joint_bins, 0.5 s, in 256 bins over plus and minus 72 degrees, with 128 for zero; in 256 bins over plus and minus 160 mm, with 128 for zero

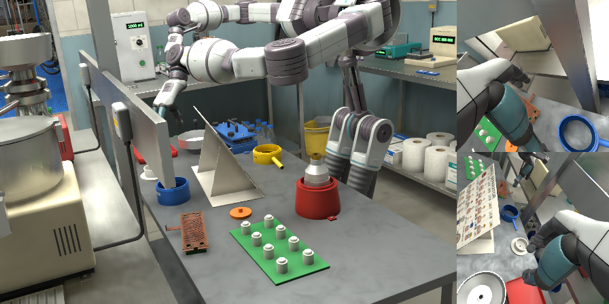R joints 131 89 -115 115 107 -57 -25, 547 -423 378, 0 1 -100, 68 74 1, 34, tips 22 30 153, 34 85 154, 9 85 154. L joints 93 26 -87 96 47 -105 111, 743 47 274, 0 0 -100, -70 -71 0, 119, tips 21 23 146, 30 -139 148, 6 -140 149. Torso joints 543. Base. Camera 1121 1533 716, -35 -88 -34, -91 40 -9

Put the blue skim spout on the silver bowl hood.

129 129 129 122 134 123 116 72 128 128 128 128 128 128 128 128 128 120 118 121 114 121 137 132 255 128 128 128 128 128 128 128 128 128 128 128 128 128
